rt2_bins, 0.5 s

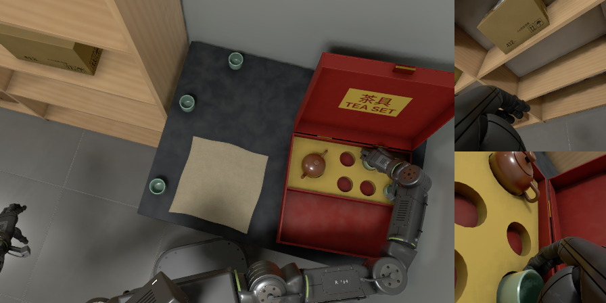R 345 -666 43, 17 -22 -96, 78 63 0, 44, tips 11 10 104, 20 66 105, 5 67 105, -8 36 47, -18 35 43. L 368 428 159, 0 0 -100, -100 0 0, 81, tips 13 10 103, 18 -89 104, 3 -90 105, -11 -90 102, -24 -88 86. Base. Camera 193 -135 1293, 22 -5 -97, -21 -98 0

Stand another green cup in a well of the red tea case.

0 128 128 128 128 128 128 97 127 110 130 129 139 129 128 138 129 128 128 128 128 128 128 128 128 128 128 128 128 0 128 128 128 128 128 128 128 128 128 128 128 128 128 128 128 128 128 128
